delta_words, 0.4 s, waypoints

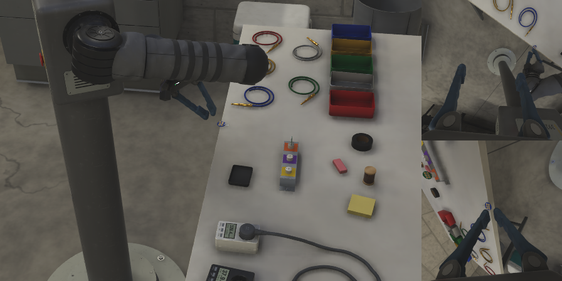R -24 1214 1583, 59 80 -7, -80 60 10, 10. L -113 904 1826, 0 100 0, 22 0 -98, 124. Camera 1250, -1 64 77, 100 1 0

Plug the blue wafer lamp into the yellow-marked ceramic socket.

R right 4 down 15 near 2 tipnear 3 cw 1 tipright 21 L right 0 tipaway 0
